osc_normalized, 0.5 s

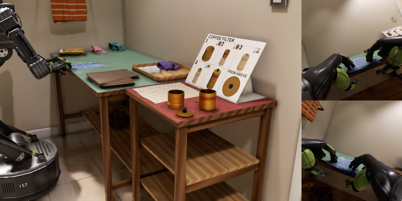R 377 15 776, 63 46 -63, 71 -1 71, 38, tips 15 20 124, 24 73 125, 6 74 126, -10 40 66, -21 39 60. L 378 101 775, 64 -45 -62, -70 0 -72, 38, tips 15 -20 125, 24 -73 125, 6 -74 125, -10 -40 66, -21 -39 59. Base. Camera -53 -2078 1243, 43 85 -31, 89 -46 -1

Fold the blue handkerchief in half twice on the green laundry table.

[0.014, -0.002, 0.013, 0.000, 0.000, 0.000, 0.40, 0.000, 0.028, 0.000, 0.000, -0.025, 0.000, 0.005, -0.023, -0.005, 0.000, 0.001, 0.006, 0.000, 0.000, 0.000, 0.013, 0.000, 0.012, 0.000, 0.000, 0.000, 0.49, 0.000, -0.057, -0.007, -0.001, 0.035, 0.000, 0.003, 0.001, 0.001, 0.000, 0.000, -0.019, 0.003, 0.000, -0.017, 0.000, 0.000, 0.000]
